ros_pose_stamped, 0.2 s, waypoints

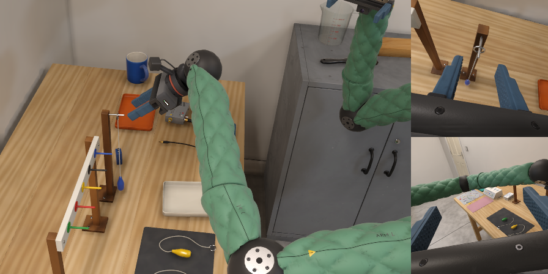R 487 -236 1361, 35 93 -7, 94 -35 -1, 110. L 956 7 1117, 75 14 -64, 18 -98 0, 44. Camera 597 967 1879, 14 -76 -64, -97 -24 7
right_pose: {position: {x: 0.4867, y: -0.2360, z: 1.3611}, orientation: {x: -0.603, y: -0.414, z: -0.560, w: 0.389}}
right_gripper: {position: 0.1100}
left_pose: {position: {x: 0.9563, y: 0.0067, z: 1.1166}, orientation: {x: -0.903, y: -0.081, z: -0.421, w: 0.038}}
left_gripper: {position: 0.0442}

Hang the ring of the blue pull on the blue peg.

right_pose: {position: {x: 0.4868, y: -0.2359, z: 1.3611}, orientation: {x: -0.603, y: -0.414, z: -0.560, w: 0.389}}
left_pose: {position: {x: 0.9709, y: 0.0097, z: 1.1070}, orientation: {x: -0.903, y: -0.080, z: -0.421, w: 0.038}}
